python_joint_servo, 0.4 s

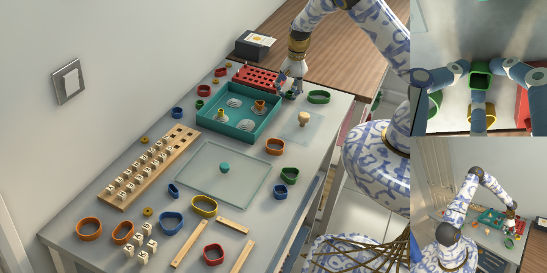R joints -10 44 -41 108 41 44 -19, 475 -168 18, 0 -1 -100, 82 -58 0, 26, tips 0 -19 148, 19 11 147, -18 10 148. Torso joints 561. Base. Camera 129 1099 864, 37 -68 -64, -87 -49 2
arm.servo_j([-0.166, 0.769, -0.714, 1.884, 0.709, 0.761, -0.331])
arm.gripper.move(0.026)
arm.move_thumb(0.000, -0.019, 0.148)
arm.move_index(0.019, 0.011, 0.147)
arm.move_middle(-0.018, 0.010, 0.148)
torso.move(0.561)
base.move(0.000, 0.000, 0.000)

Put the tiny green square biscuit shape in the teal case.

arm.servo_j([-0.235, 0.705, -0.762, 1.841, 0.634, 0.851, -0.253])
arm.gripper.move(0.010)
arm.move_thumb(0.000, -0.016, 0.146)
arm.move_index(0.014, 0.008, 0.145)
arm.move_middle(-0.013, 0.007, 0.145)
